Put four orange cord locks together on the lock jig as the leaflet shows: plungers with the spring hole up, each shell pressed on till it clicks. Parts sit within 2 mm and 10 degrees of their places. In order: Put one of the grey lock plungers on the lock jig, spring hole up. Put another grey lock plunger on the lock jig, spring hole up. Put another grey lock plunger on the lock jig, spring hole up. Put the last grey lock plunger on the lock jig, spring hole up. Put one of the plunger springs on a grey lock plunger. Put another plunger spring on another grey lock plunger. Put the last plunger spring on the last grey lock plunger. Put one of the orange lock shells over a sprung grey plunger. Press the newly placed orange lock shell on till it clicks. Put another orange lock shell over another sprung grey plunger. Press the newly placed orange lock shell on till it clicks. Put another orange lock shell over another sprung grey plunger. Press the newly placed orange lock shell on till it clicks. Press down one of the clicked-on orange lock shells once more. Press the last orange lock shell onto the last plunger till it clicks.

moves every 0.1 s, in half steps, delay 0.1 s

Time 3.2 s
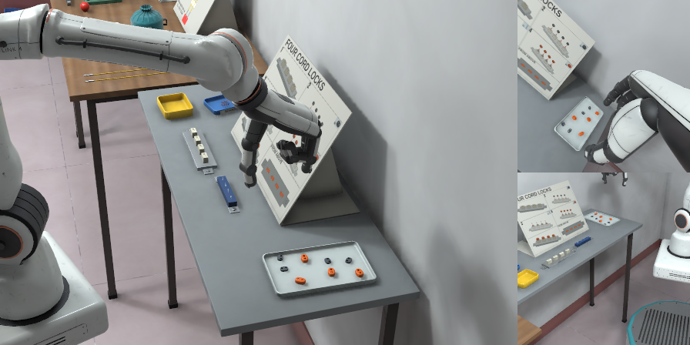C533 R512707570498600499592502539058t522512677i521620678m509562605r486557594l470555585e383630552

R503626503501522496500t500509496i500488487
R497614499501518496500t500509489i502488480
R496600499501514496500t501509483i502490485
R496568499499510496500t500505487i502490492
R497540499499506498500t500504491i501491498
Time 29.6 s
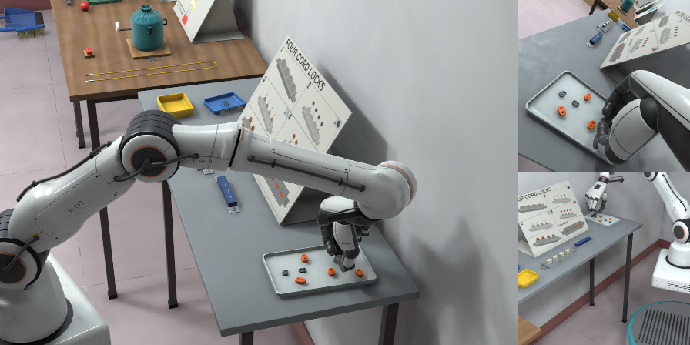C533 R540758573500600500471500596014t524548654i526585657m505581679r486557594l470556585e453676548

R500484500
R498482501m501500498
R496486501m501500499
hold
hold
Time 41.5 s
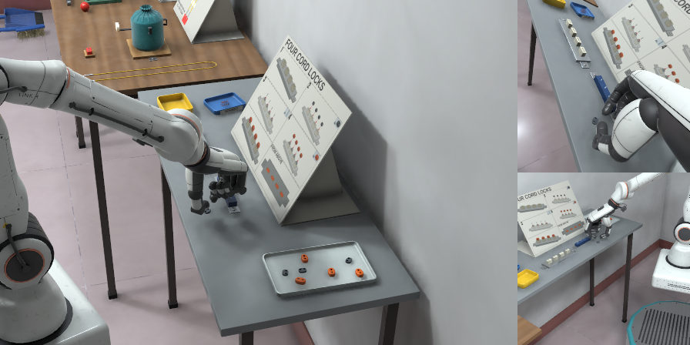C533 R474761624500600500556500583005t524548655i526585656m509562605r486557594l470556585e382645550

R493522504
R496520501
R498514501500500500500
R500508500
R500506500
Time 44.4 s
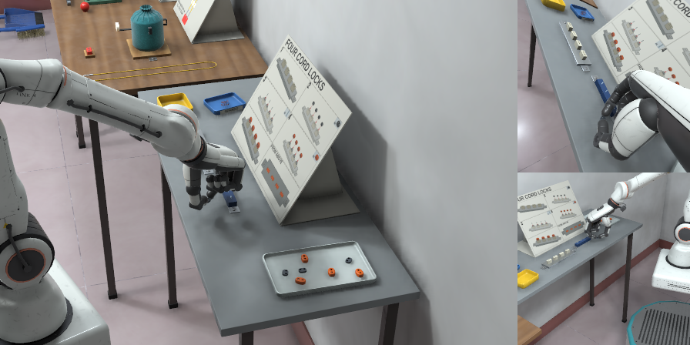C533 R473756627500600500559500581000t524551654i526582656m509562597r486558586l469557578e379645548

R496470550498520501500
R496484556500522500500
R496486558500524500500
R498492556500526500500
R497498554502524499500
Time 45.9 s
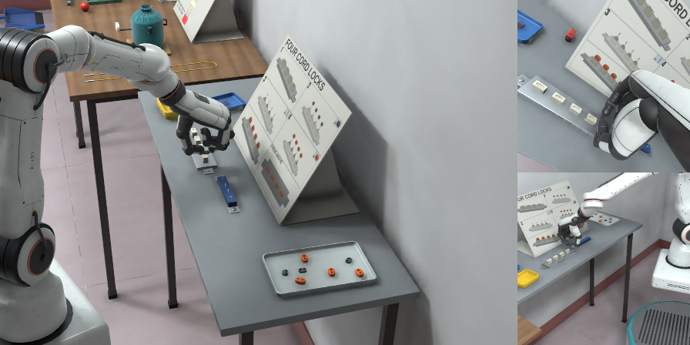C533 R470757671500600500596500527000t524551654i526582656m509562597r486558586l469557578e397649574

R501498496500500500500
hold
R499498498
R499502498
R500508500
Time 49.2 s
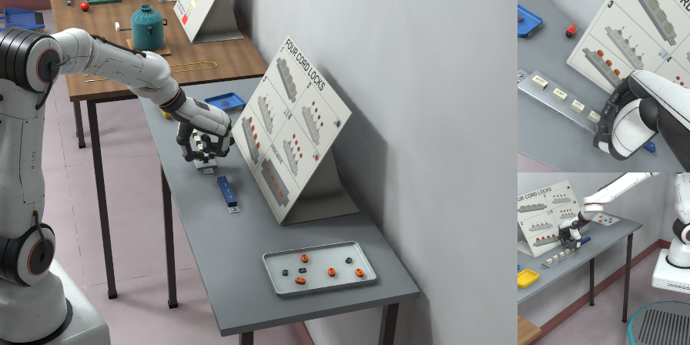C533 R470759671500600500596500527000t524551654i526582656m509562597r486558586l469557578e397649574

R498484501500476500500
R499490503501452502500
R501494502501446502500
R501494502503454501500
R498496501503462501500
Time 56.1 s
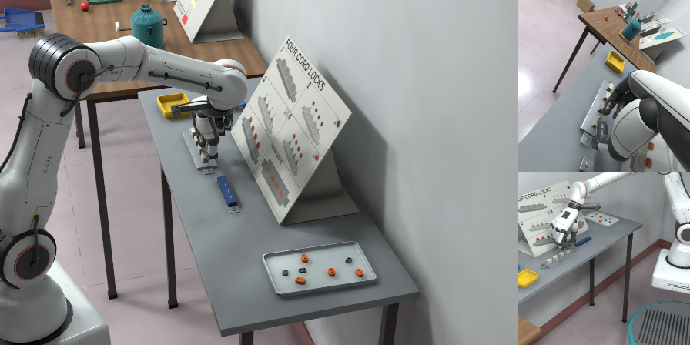C533 R470755675502600504471497596005t524548655i526586656m509561605r486557593l470555584e413653577

R528468434498504501500
R542478404499506503500
R547490389499508503500
R549498382498510501500
R551500382496512501500
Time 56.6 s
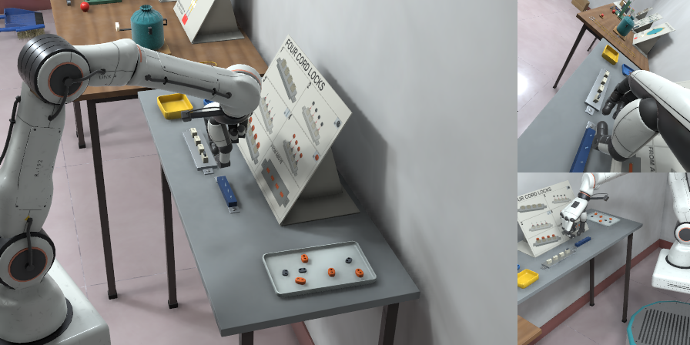C533 R481750651502600504478496597005t524548655i526586656m509561605r486557593l470555585e410650566

R551500382496512501500
R552500379496512501500
R551500382494512502500
R553500381494514502500
R551500382494512502500
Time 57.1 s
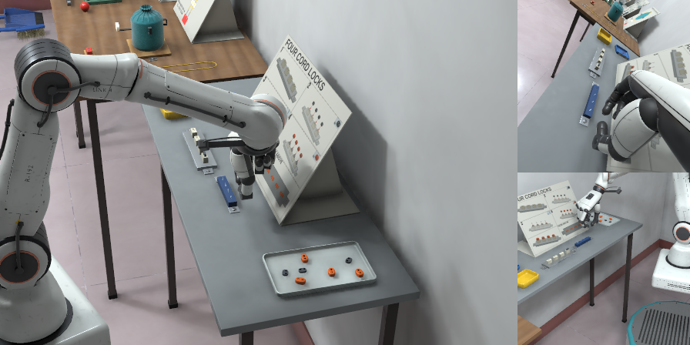C533 R495750619501600503490497599005t524548655i526586656m509561605r486557593l470555585e410649559

R550500380496512501500
R552502379496512501500
R553500381494512502500
R553502381494512502500
R550506384496510501500
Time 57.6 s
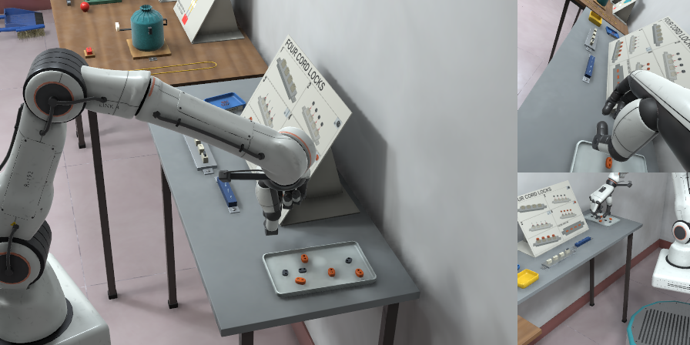C533 R509750587500600502501498600005t524548655i526586656m509561605r486557593l470555584e417651552

R541524402496508501500
R532540426496506499500
R518544458496504499500
R506534485
R499518498497502499500
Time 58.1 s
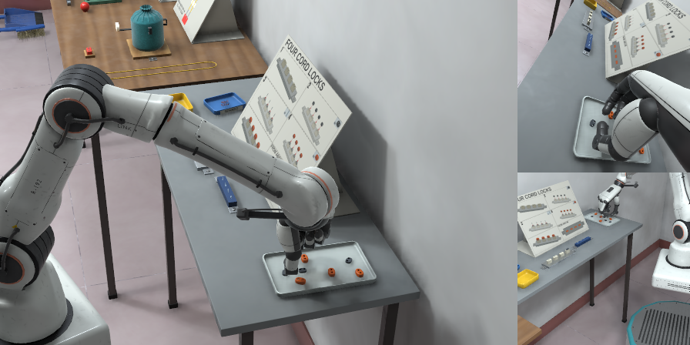C533 R516759570500600500506500600005t524548655i526586656m509561605r486557593l470555585e426655547

hold
hold
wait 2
R498500501
R499500503
hold
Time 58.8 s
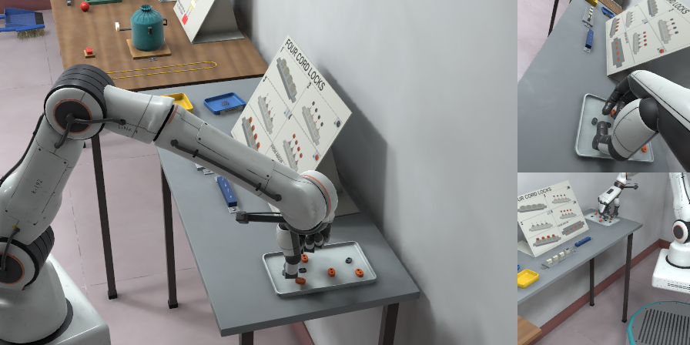C533 R517760570500600500507500600005t524548655i526586656m509561605r486557593l470555585e425654547

hold
hold
R496502499
R491508499
R489516497
R488520496
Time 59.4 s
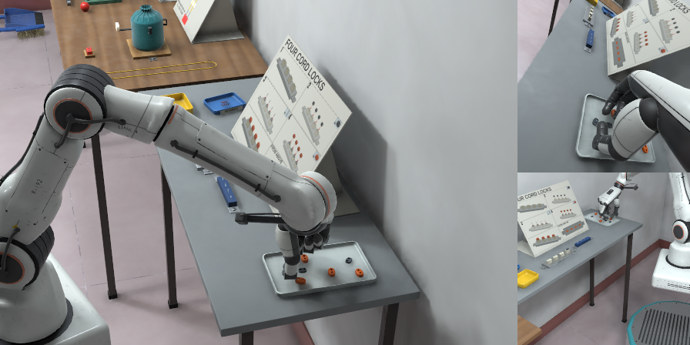C533 R516761570500600500507500600005t524548655i526586656m509561605r486557593l470555585e425654547

R493518498
R496514499
R498508501
R498506501
hold
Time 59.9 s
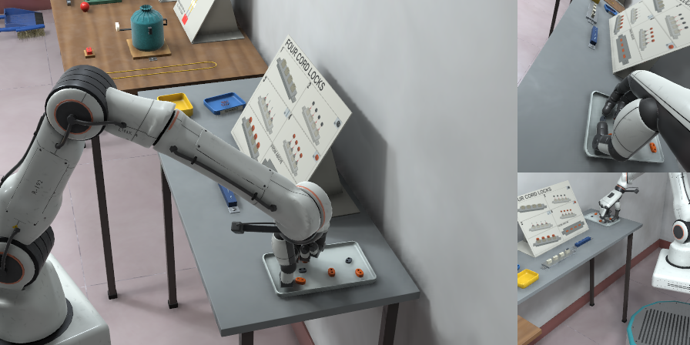C533 R515765570500600500507500600005t524548655i526586656m509561605r486557593l470555584e426655547

hold
Ri499500501
Rt500502500i499499501
Rt500505500i500496501
hold
Rt500504500i501496501
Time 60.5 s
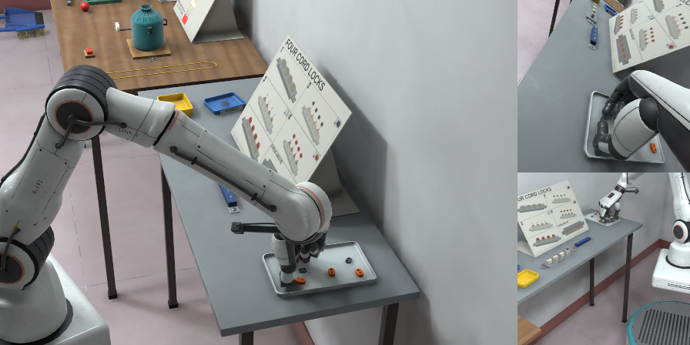C533 R514765570500600500507500600000t524551655i526583656m509561605r486557593l470555585e426655547

Rt500499500i500499500
Rt500501499m500501498r500500498l501501498
Ri500499499m500500496r500500496l501501497
Rt500502499i500498500m500500495r500500496l501501496
Rm500500496r500500496l500500497
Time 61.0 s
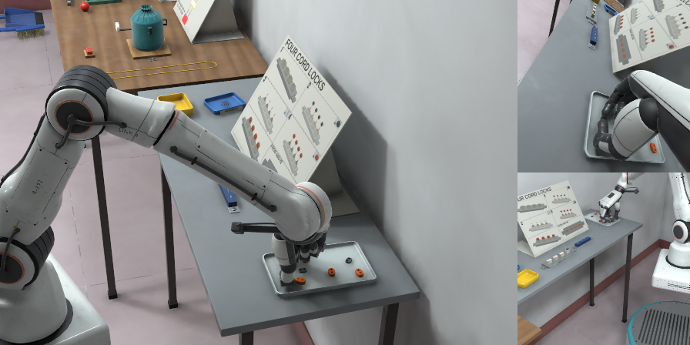C533 R514765570500600500507500600000t524551655i526582656m509562601r486557590l470556581e426655547

Rm500501496r499501497l500501497
hold
hold
R499496498
R499490498
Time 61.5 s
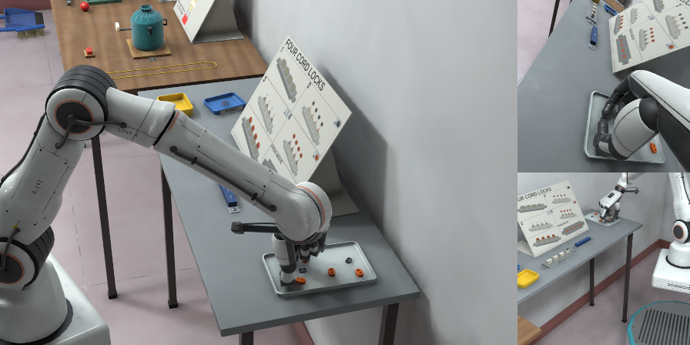C533 R515765570500600500507500600000t524551655i526582657m509563597r486558587l470557579e426655547

R497480499
R498470501500502500500
R494450513500504500500t501503499i501497499r500501499
R486436528500506500500
R474444559500514500500
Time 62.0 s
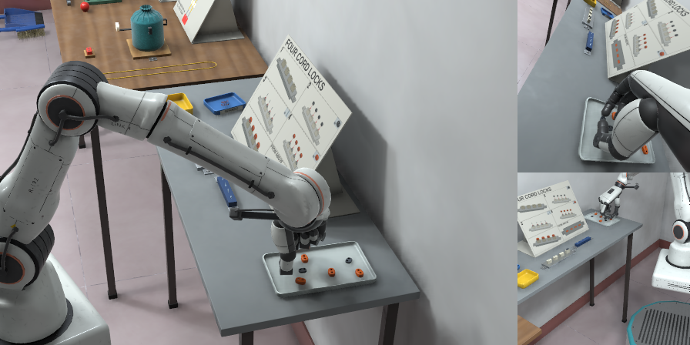C533 R513755573500600500510500600000t524551655i526582657m509563597r486558587l470557578e420652549

R461466591500522500500
R454486608500526500500
R453494611500528500500
R451498611502532499500
R451498611501534497500
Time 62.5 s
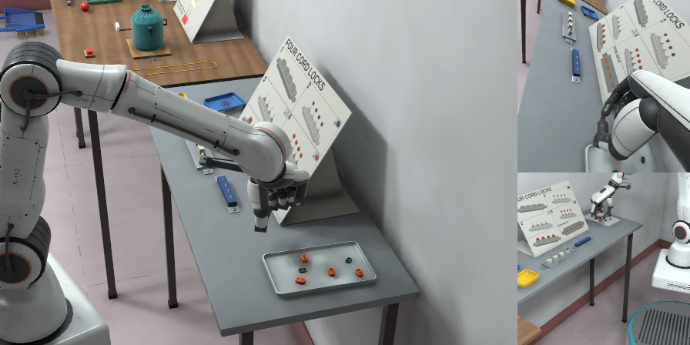C533 R502750600499600499534501594000t525551655i526582657m509563597r486558586l470557578e402647554

R454500608501534497500
R455500606501534497500
R460498594503530497500
R465496579503526497500
R469498572504524499500
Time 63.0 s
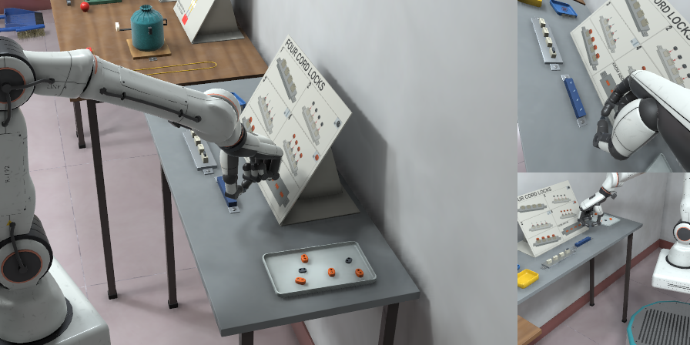C533 R491750627500600499560501580000t525551655i526582657m509563597r486558586l470557578e391645554

R470500569502524499500
R473500564501522497500
R474498561501520497500
R472498562502520499500
R475498563502520499500
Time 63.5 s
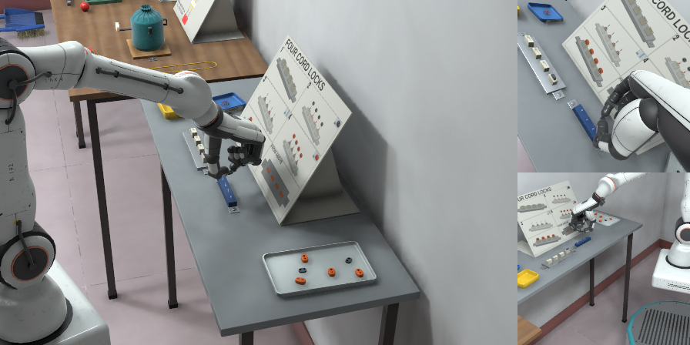C533 R484750645500600499576501566000t525551655i526582657m509563597r486558586l470557578e391645556

R473498564502520499500
R473498564502522499500
R467500577500526500500
R460500596500528500500
R456500608499528498500
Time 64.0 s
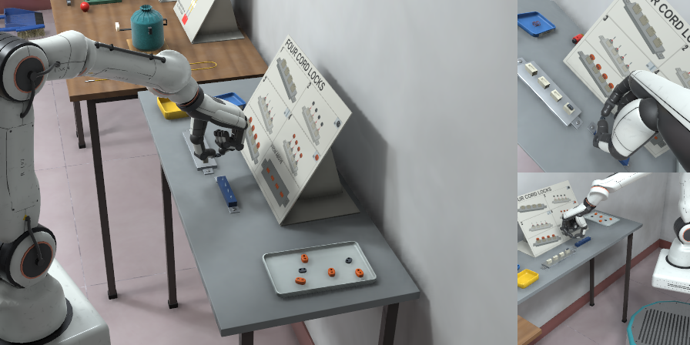C533 R475750666499600500588501547000t525551655i526582657m509563597r486558586l470557578e396647566

R456500608501528497500
R459508598502524499500
R467518578502518499500
R479524549502512499500
R491526518501506502500
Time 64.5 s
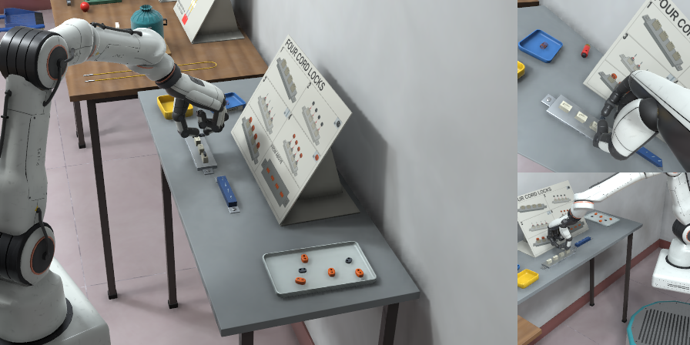C533 R466754689501600500596499528000t525551655i526582657m509563597r486558586l470557578e399653585

R498516501501502502500
hold
R499498496502500499500
hold
hold
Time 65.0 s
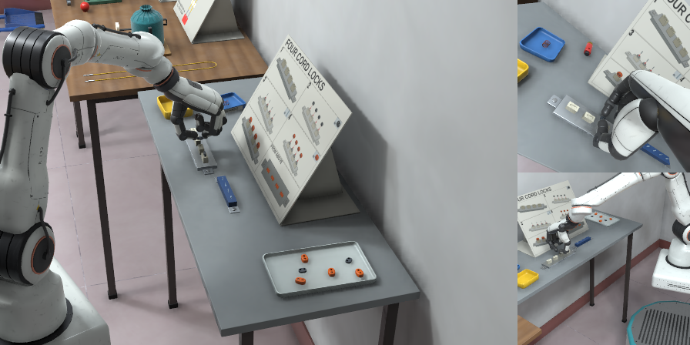C533 R465757690500600500596500527000t525551655i526582657m509563597r486558586l470557578e400653586

hold
hold
hold
R501498496
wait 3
R499502496
R499508496
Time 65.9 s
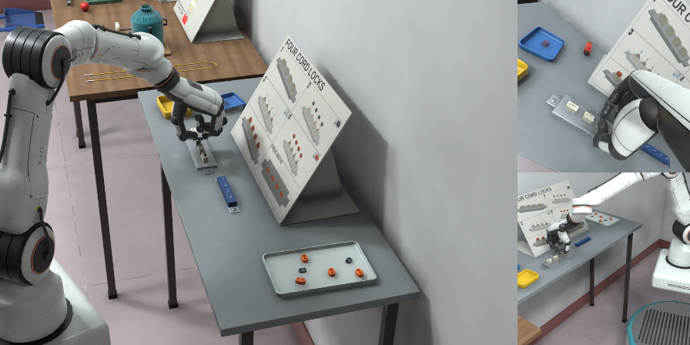C533 R465757689500600500596500527000t525551655i526582657m509563597r486558586l470557578e400653586

R499512496
R499510498
R499506498
R499504498
R499504498
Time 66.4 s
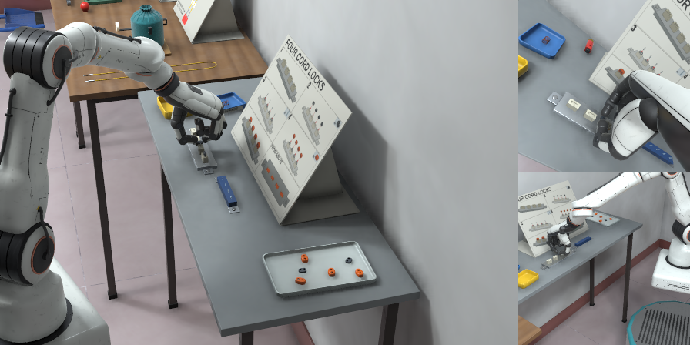C533 R465759689500600500596500527000t525551655i526582657m509563597r486558586l470557578e400654587

R499504498
hold
R499504498
R498508501
R497510503
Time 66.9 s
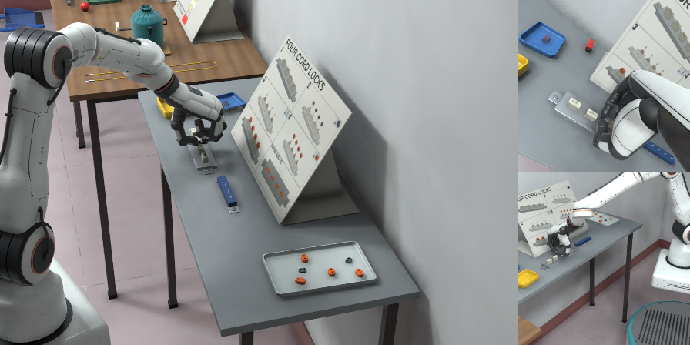C533 R465761689500600500596500527000t525551655i526582657m509563597r486558586l470557578e400654588

R497502505
R497498505
R499500504
R499500503
R499500503
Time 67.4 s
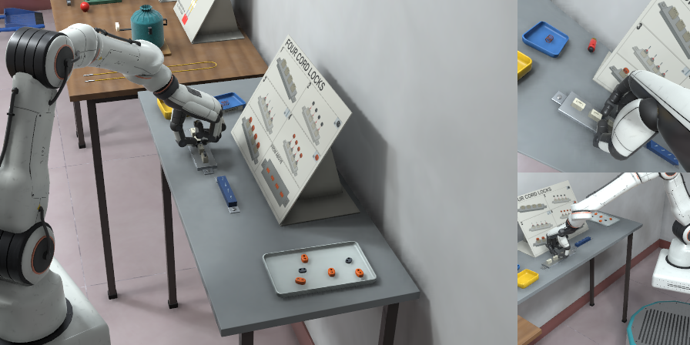C533 R465762691500600500596500527000t525551655i526582657m509563597r486558586l470557578e400655589

R499500503
R498502501
R500504500
hold
R499504498
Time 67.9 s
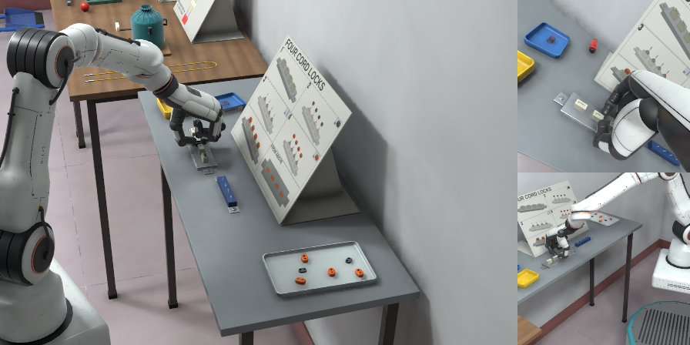C533 R464762692500600500596500527000t524551655i526582657m509563597r486558586l470557578e400655590

hold
hold
R501502496
R503500495
R502500493
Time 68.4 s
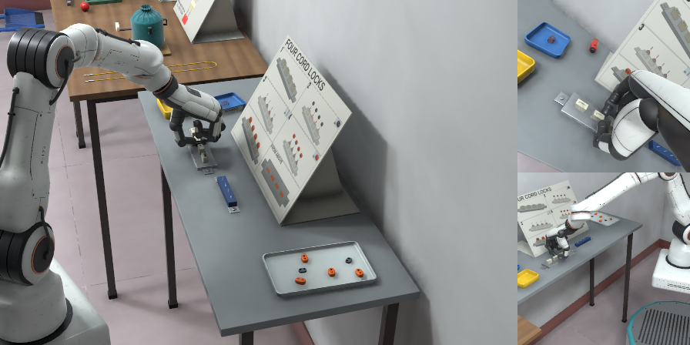C533 R464762692500600500596500527000t524551655i526582657m509563597r486558586l470557578e400655590

R502498493
R502494493
R502488493
R501482496
R499478496
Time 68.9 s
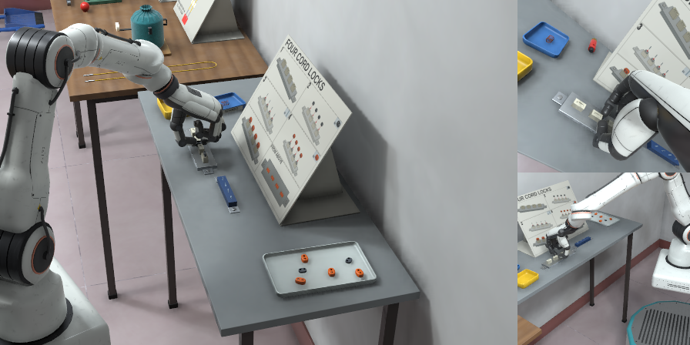C533 R465761691500600500596500527000t525551655i526582657m509563597r486558586l470557578e400654589

R499476498500496500500
R501478496500488500500
R502484493500466500500
R501490491501446502500
R503492491501446502500
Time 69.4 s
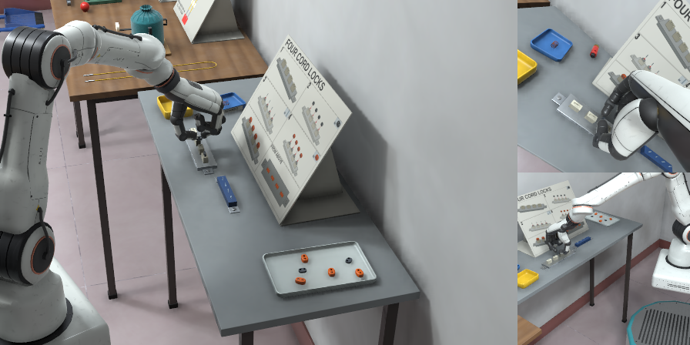C533 R465757690500600499590500543000t525551655i526582657m509563597r486558586l470557578e400652583

R504496492503452501500
R500498494503458501500
R502496493503460501500
R502496493503460501500
R502498493503462501500
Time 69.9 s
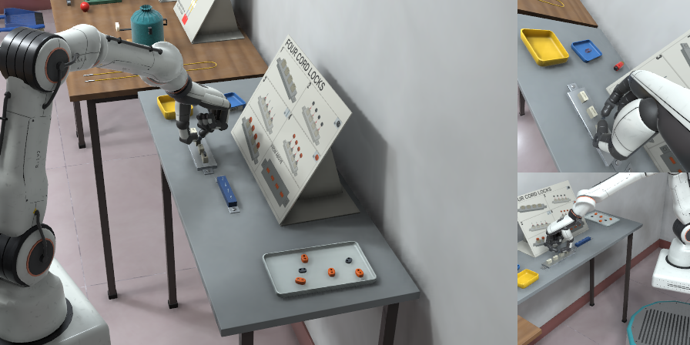C533 R465756689500600499563501577000t525551655i526582657m509563597r486558586l470557578e401650578

R502498493503464501500
R502498493501466502500
R503498495501464502500
R503498495503460503500
R502498493503458503500
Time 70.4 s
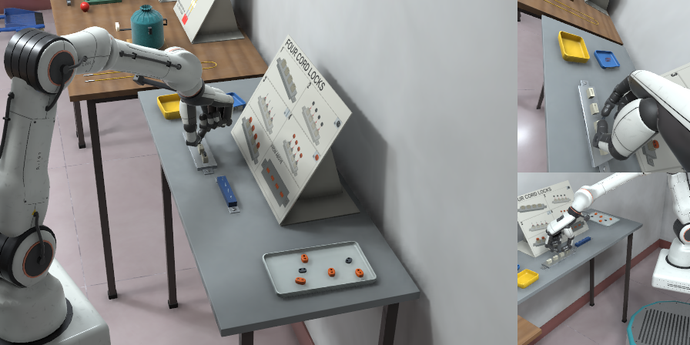C533 R466756688501600499533501594000t525551655i526582657m509563597r486558586l470557578e405651578

R502498493503458501500
R502500493501454502500
R502498493501448504500
R504498492501448504500
R502500493501460502500
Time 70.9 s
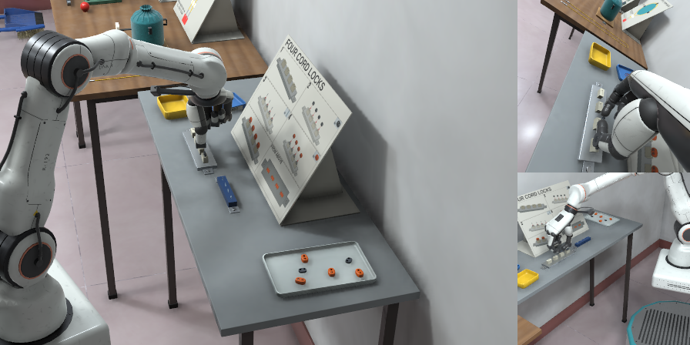C533 R467756686501600500489500599000t525551655i526582657m509563597r486558586l470557578e413655582

R500500494501476502500
R501498496501490502500
hold
R499500498499500503500
hold
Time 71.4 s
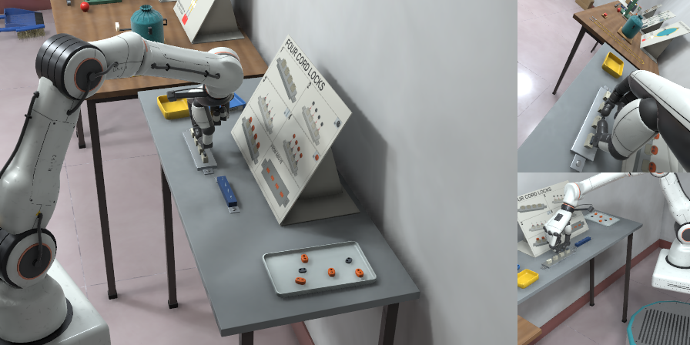C533 R467756686500600500473500596000t525551655i526582657m509563597r486558586l470557578e415656584

hold
R499498498499500498500
R496502499499496496500
R494506500497494497500
R497506499
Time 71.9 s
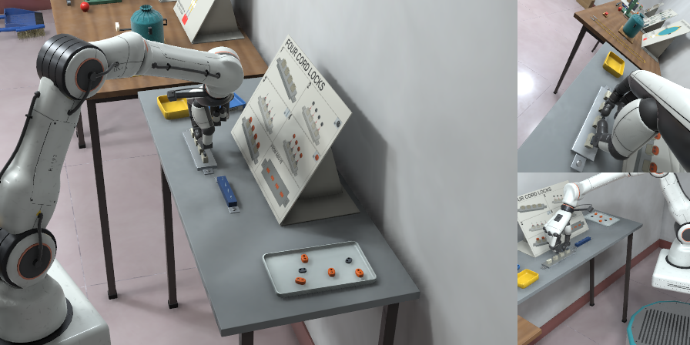C533 R466757686501600499472502596000t525551655i526582657m509563597r486558586l470557578e415657584

R499502498
R499500498
R499500498
hold
R501500497
